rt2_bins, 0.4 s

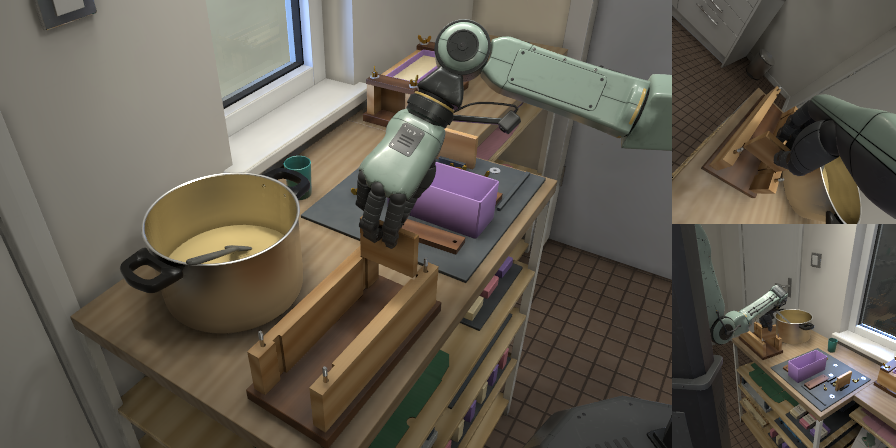R 539 -167 166, 15 -13 -98, 76 64 3, 6, tips 18 43 149, 31 67 150, 7 68 150, -14 52 68. Base. Camera 757 498 703, -17 -78 -60, -97 24 -4

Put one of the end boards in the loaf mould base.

0 128 128 122 128 128 128 255 129 128 127 128 127 127 128 128 128 128 128 128 128 128 128
